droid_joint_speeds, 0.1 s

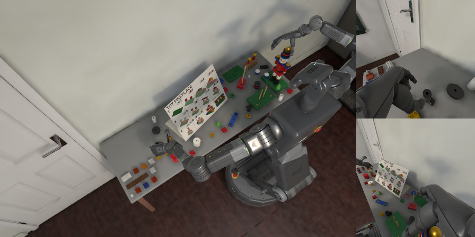R joints 62 83 -50 109 119 -65 4, 381 -291 414, -24 44 -87, 88 47 0, 96, tips 15 -12 123, 21 106 124, 4 106 125, -13 107 122, -28 104 102. L joints 33 78 -73 80 16 -31 141, 432 620 97, 48 -15 -87, -29 -96 0, 29, tips 15 -16 124, 15 -77 126, 6 -44 74, -10 -40 66, -21 -39 60. Torso joints 383. Base. Camera -230 734 1684, 42 -19 -89, -55 -83 -8

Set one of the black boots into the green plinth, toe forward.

[0.00, 0.00, 0.00, 0.00, 0.00, 0.00, 0.00, 0.00, 0.000, 0.000, 0.000, 0.000, 0.000, 0.000, 0.000, 0.000, 0.000, 0.000, 0.000, 0.000, 0.000, 0.000, 0.000, -0.02, -0.51, 0.05, -0.57, -0.15, 0.09, -0.02, 0.70, 0.000, 0.000, 0.000, 0.000, 0.000, 0.000, 0.000, 0.000, 0.000, 0.000, 0.000, 0.000, 0.000, 0.000, 0.000, 0.000, 0.000, 0.000, 0.00]
